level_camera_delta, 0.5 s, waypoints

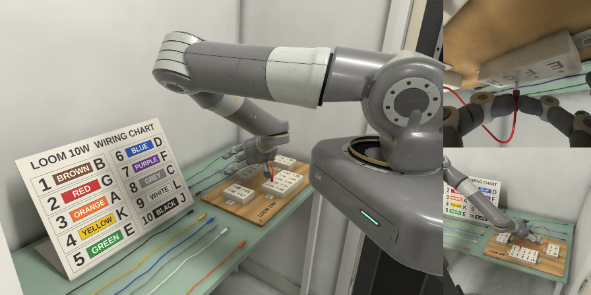R 114 497 1062, -15 68 72, -98 0 -20, 1, tips 0 -14 158, 30 95 177, 0 10 161, -30 94 177. Base. Camera 562, 0 38 92, 100 -1 0

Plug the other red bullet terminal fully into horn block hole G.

R501503500500500500499t500505497i500500500m500492496r500500500 B500500500
